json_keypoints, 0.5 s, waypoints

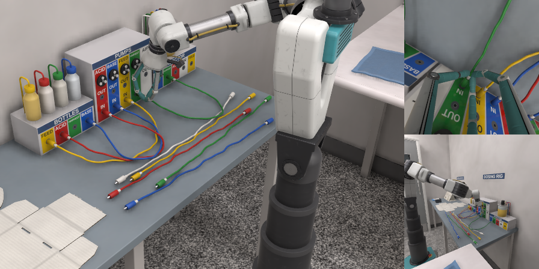R 636 -334 820, 26 -5 -96, 12 99 -2, 0, tips 0 -10 199, 3 3 199, -3 5 198. Base. Camera -276 1092 1795, 37 -75 -55, -89 -46 3
{"arm": {"points": [604.7, -328.2, 935.3, 635.2, -344.3, 819.9, 637.5, -324.0, 819.5], "thumb": [0.0, -10.3, 198.9], "index": [2.9, 2.6, 199.5], "middle": [-3.0, 4.8, 197.8]}, "base": [0.0, 0.0, 0.000]}

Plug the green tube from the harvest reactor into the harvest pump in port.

{"arm": {"points": [617.5, -329.4, 938.9, 645.3, -374.1, 824.1, 654.1, -296.1, 822.7], "thumb": [0.0, 24.1, 182.3], "index": [-38.2, -22.3, 171.7], "middle": [33.8, -19.3, 173.7]}, "base": [-0.1, -0.6, 0.000]}
